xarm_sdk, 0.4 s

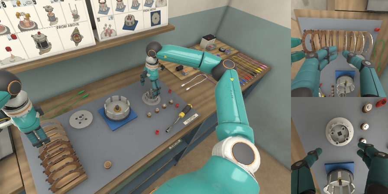R 573 -296 107, -1 -1 -100, -100 0 1, 91, tips 0 -54 146, 12 54 147, -12 54 147. L 524 215 186, 0 0 -100, 100 -1 0, 14, tips 0 16 145, 12 -15 147, -12 -15 147. Base. Camera 130 133 692, 50 -47 -73, -60 -79 9
right.set_servo_cartesian([573.1, -296.1, 107.0, 179.4, -0.5, -90.0])
right.set_gripper_position(615)
right.move_thumb(0.0, -54.3, 146.2)
right.move_index(11.5, 54.1, 147.2)
right.move_middle(-11.5, 54.1, 147.2)
left.set_servo_cartesian([523.7, 215.2, 186.0, -179.7, 0.1, 89.4])
left.set_gripper_position(91)
left.move_thumb(0.0, 15.8, 145.2)
left.move_index(11.5, -14.9, 146.6)
left.move_middle(-11.5, -14.9, 146.6)
base.move(0.0, 0.0, 0.0)

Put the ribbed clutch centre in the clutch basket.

right.set_servo_cartesian([572.3, -321.2, 91.2, 179.4, -0.5, -85.5])
right.set_gripper_position(676)
right.move_thumb(0.0, -59.3, 145.2)
right.move_index(11.5, 58.1, 146.2)
right.move_middle(-11.5, 58.1, 146.2)
left.set_servo_cartesian([523.9, 215.1, 186.2, -179.7, 0.0, 89.4])
left.set_gripper_position(93)
left.move_thumb(0.0, 15.6, 145.7)
left.move_index(11.5, -15.2, 146.8)
left.move_middle(-11.5, -15.2, 146.8)
